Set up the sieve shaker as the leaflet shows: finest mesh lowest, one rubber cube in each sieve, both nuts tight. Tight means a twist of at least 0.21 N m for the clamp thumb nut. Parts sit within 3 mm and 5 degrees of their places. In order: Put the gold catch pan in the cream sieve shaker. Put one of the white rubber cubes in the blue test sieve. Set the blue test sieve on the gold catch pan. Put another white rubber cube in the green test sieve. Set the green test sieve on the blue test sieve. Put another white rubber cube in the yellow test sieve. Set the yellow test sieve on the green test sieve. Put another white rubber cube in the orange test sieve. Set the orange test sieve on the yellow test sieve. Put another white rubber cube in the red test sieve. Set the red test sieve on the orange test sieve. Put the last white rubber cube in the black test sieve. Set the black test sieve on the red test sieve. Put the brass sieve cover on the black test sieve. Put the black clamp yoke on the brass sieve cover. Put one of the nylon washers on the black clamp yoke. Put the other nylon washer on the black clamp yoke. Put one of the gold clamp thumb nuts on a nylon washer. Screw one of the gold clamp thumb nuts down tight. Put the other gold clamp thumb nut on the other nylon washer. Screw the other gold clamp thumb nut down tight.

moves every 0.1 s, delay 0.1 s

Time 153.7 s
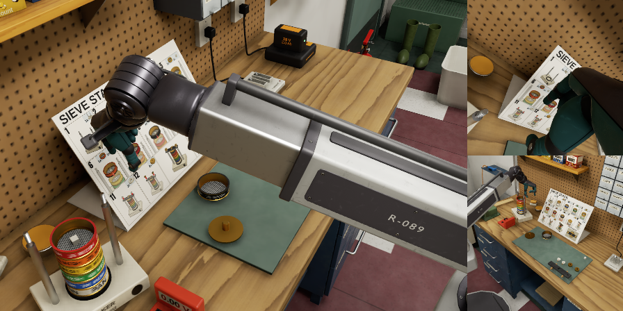C540 R452634410510599510431500572028t515515622i516579623m506536587r491531578l482532570e490590377

R530515546500497500500t500505500i499492500
R530517545500497500500t500507500i499496500
R529518544500497500500t500507500i500496500
R529519545501497500500t500507500
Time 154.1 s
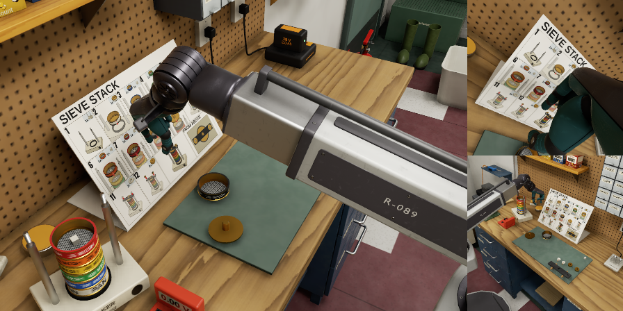C540 R467642430509599509427500569016t515522622i515570623m506536587r491531578l482532570e505597397

R529518545501497500500t500504500
R530519544500497500500t500502499i500497499
R530519544500497500500t500502500i500499500
R530519544500497500500
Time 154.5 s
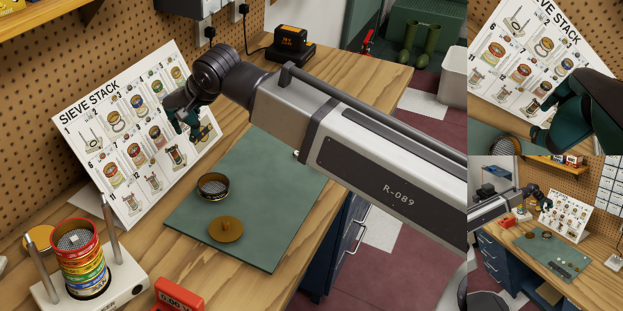C540 R478649447509599510424500565010t515526622i515566623m506536587r491531578l482532570e514602408

R529518544501497500500
R529518544501497500500t500501500i500501500
R529519545500497500500
R529518544500497500500
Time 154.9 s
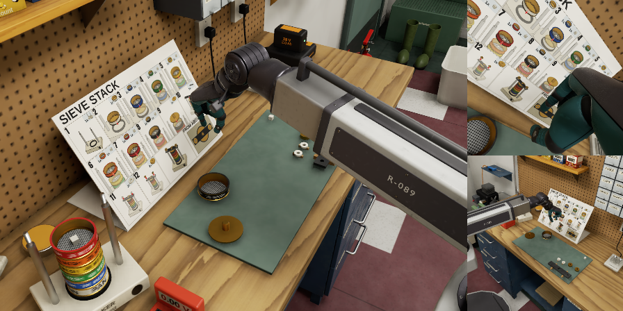C540 R492657467508599511421500561010t515527622i515567623m506536587r491531578l482532570e527610429

R529519544500497499500
R529519544500497499500
R529519544501497500500
R529518544501497500500
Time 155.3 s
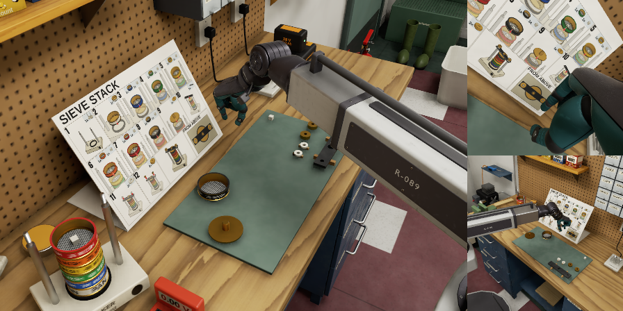C540 R503665483508599511419500558010t515528622i515568623m506536587r491531578l482532570e535615441

R529519543500497500500
R529519544500497500500
R529520544500497500500
R528520543500497500500
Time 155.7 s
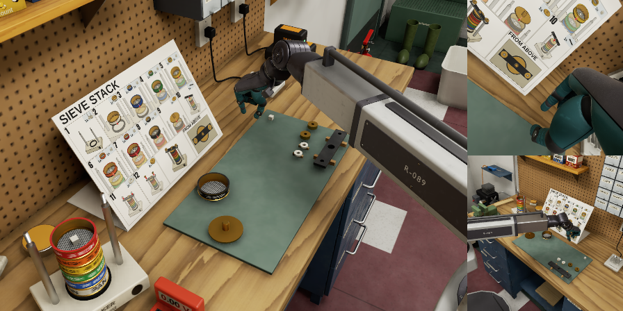C540 R517673503507599511416500554010t515528622i515568623m506536587r491531578l482532570e548623463

R528519543501497500500
R528519542501498500500
R527518541500498500500
R524517536500498500500
